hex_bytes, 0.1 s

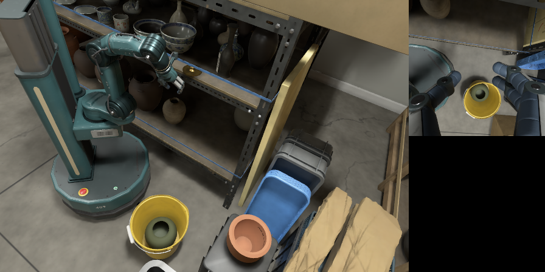R -58 587 790, 26 90 36, 92 -11 -39, 37, tips 0 -26 122, 10 25 123, -10 25 123. Camera 1424, 8 73 68, 99 -11 0

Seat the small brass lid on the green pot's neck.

90A7F176680682185BA6A800800800800800800800800800
